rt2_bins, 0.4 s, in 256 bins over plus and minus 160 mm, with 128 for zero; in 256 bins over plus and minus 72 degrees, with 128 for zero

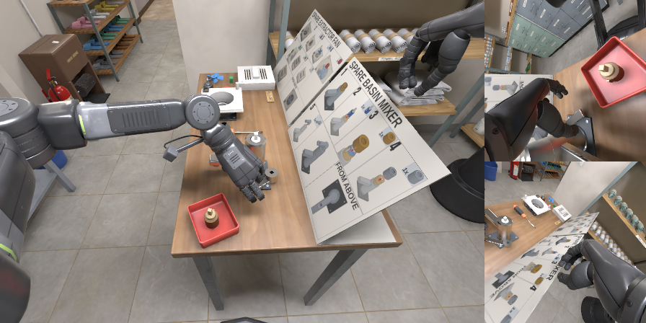R 521 -193 333, 0 0 -100, 87 49 0, 10, tips 15 34 124, 24 60 125, 6 59 125, -10 41 66, -22 39 59. L 433 93 72, 35 -16 -92, 67 73 12, 70, tips 15 -4 124, 24 -89 125, 6 -89 126, -10 -41 66, -22 -39 59. Base. Head 13 46. Camera 85 18 547, 66 16 -74, 23 -97 -1

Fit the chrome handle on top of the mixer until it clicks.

0 128 128 128 128 128 128 228 128 128 128 128 128 128 128 128 128 128 128 128 128 128 128 136 125 109 128 128 127 143 128 120 128 128 135 128 128 136 128 128 128 128 128 128 128 128 128 128 128 128
